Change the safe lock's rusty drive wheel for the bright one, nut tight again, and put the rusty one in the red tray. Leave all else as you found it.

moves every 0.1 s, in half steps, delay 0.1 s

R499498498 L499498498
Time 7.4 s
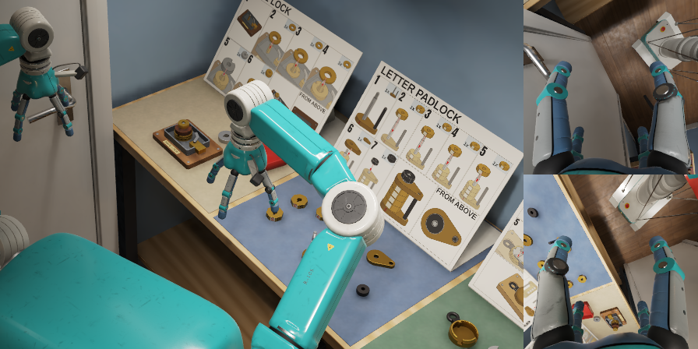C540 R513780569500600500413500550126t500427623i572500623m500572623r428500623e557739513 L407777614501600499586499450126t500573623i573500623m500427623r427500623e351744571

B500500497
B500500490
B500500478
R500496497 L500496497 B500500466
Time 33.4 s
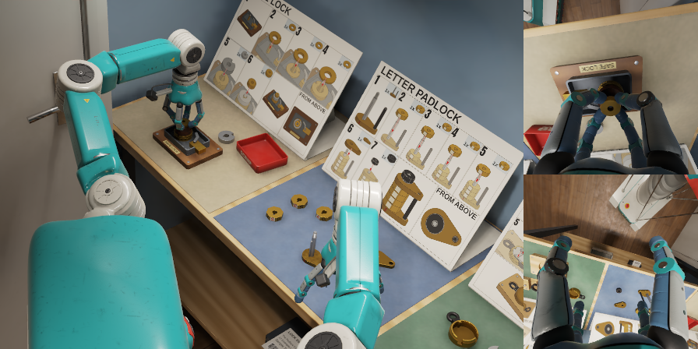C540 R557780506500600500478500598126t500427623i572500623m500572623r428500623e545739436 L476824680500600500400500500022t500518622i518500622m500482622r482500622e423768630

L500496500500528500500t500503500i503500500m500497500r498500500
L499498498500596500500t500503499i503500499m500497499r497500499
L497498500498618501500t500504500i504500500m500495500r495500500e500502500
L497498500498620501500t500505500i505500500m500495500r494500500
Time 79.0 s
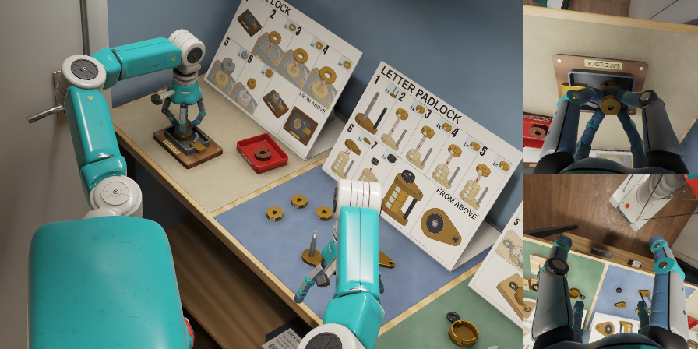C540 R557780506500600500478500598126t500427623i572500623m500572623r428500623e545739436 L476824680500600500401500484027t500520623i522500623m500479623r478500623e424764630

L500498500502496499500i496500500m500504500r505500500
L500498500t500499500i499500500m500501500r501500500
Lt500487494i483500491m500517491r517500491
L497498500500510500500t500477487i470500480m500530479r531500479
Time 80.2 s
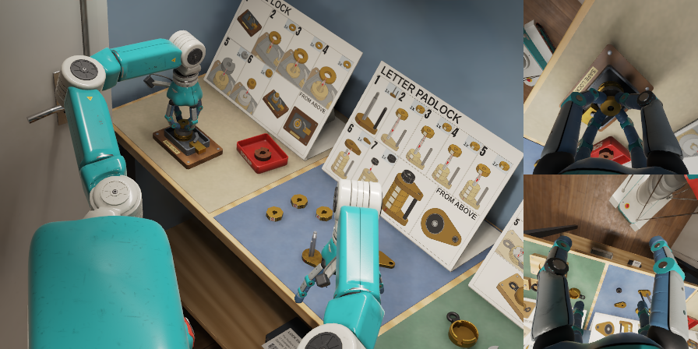C540 R557780506500600500478500598126t500427623i572500623m500572623r428500623e545739436 L476825680499600500460500591020t500517622i517500621m500484621r484500622e424765630

L499494498500620500500
L499494498500620500500
L497496500498620501500e501504502
L497496500498620501500
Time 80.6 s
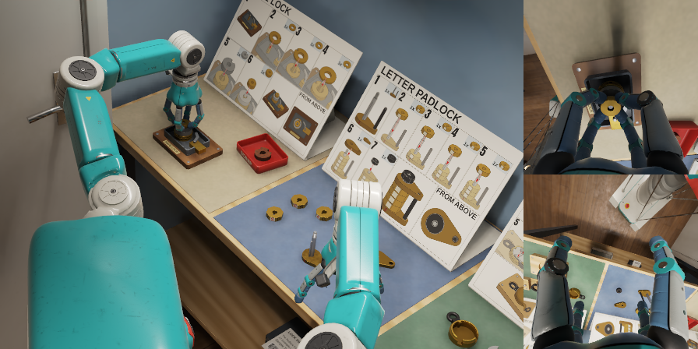C540 R557780506500600500478500598126t500427623i572500623m500572623r428500623e545739436 L476825680500600500546500589020t500517621i517500621m500484621r484500622e424765630

L497494500500620500500
L498494501500620500500e497506500
L498496501500620500500
L498496501500620500500t500469475i459500460m500541459r541500459
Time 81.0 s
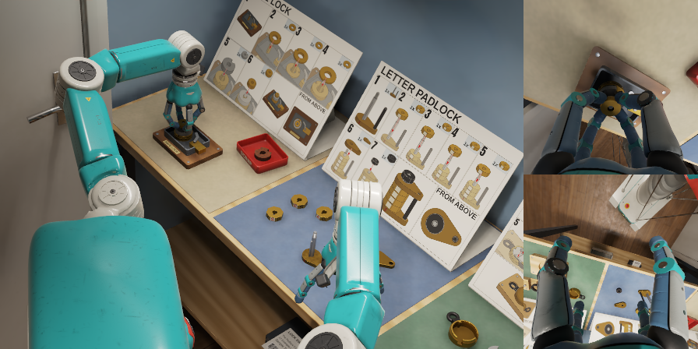C540 R557780506500600500478500598126t500427623i572500623m500572623r428500623e545739436 L476825680500600500598500519020t500517621i517500621m500483621r484500622e423766630

L498494501500620500500t500467473i458500457m500542456r542500456
L498496501498620501500e500504500
L498496501498620501500
L498494501500620500500
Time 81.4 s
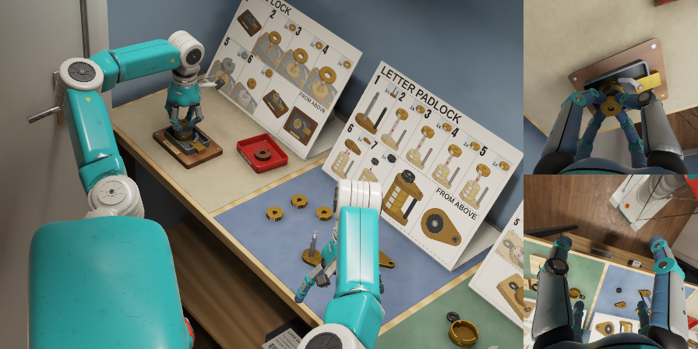C540 R557780506500600500478500598126t500427623i572500623m500572623r428500623e545739436 L476825680500600500576500435020t500517621i517500621m500484621r484500622e423767630

L498496501500620500500e498506501
L498496501500618500500t500473481i464499471m500536470r536499470
L498494501498618501500t500490495i485500493m500515493r515500493
L500496500498604501500t500501500i501500500m500499500r499500500
